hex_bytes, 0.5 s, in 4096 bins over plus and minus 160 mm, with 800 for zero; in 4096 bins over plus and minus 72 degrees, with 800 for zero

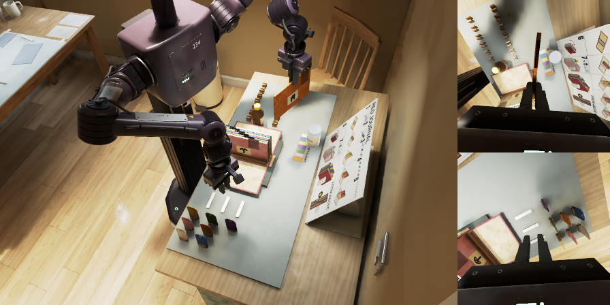R -117 987 620, -1 100 0, -69 -1 -72, 14. L 142 860 973, 1 100 0, 69 -1 -73, 5. Base. Camera 1185, -8 79 61, 99 10 0

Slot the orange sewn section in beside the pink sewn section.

800809802800800800DFC11271B80480A801BE1FEE800800800
